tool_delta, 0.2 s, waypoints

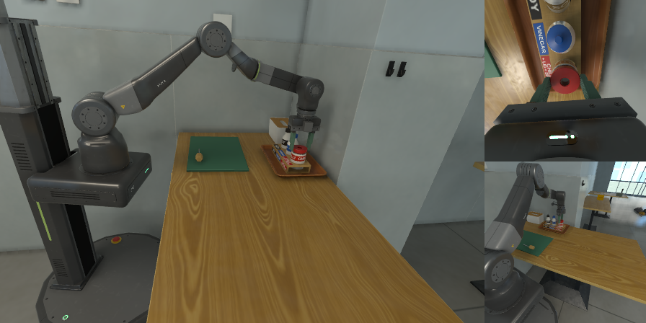R 251 371 924, 0 100 0, 99 0 16, 58. Base. Camera 469, 3 44 90, 100 -6 0

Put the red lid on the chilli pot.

R500500508500500500491
